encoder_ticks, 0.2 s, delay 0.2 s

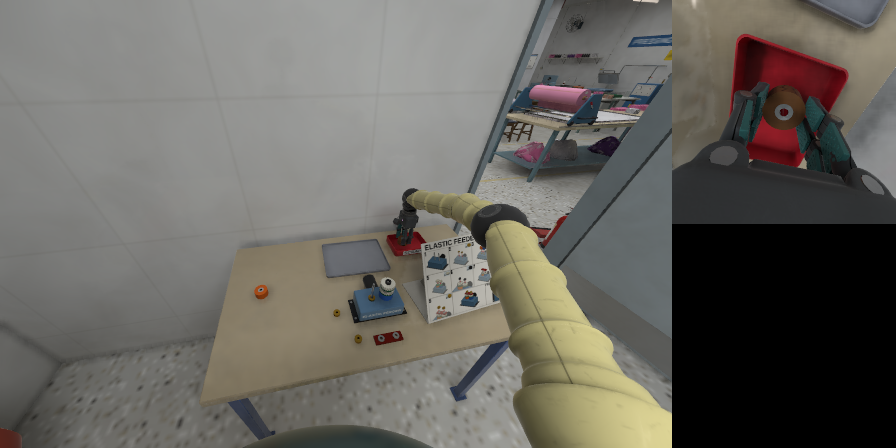R joints 92 24 49 40 123 67 -91, 1005 -378 61, 0 -1 -100, 99 16 0, 48. Torso joints 740. Camera 138 -4 785, 81 -3 -59, -4 -100 0
3095,2325,2609,2506,3450,2812,1014,48,740

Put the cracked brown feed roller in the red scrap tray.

3070,2318,2614,2486,3449,2800,1007,30,740
